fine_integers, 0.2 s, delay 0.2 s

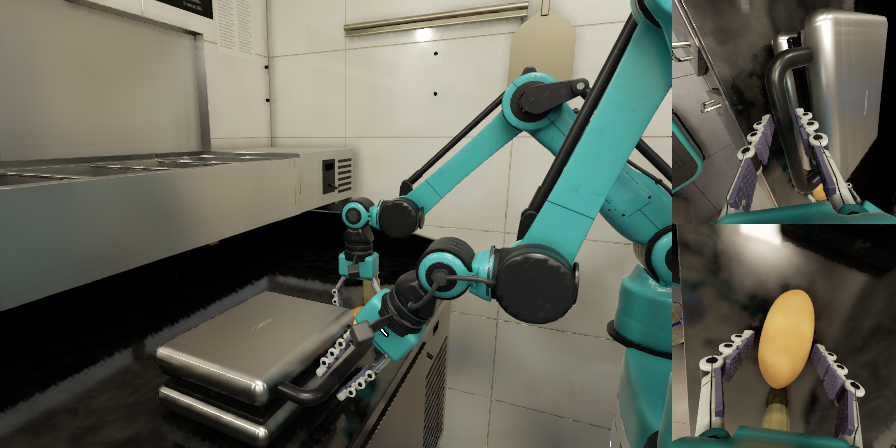R 616 -151 19, 0 0 -100, 100 5 0, 85. L 509 179 83, 62 -2 -79, 79 -4 62, 33. Camera 251 703 450, 43 -88 -21, -90 -44 -1
61609,-15106,1949,-21609,-22792,31,8492,50876,17885,8259,18754,17913,6246,3330

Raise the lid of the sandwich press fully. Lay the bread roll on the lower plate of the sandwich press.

61583,-15086,1993,-21607,-22783,39,5388,50854,17905,8204,18821,17973,6177,1730
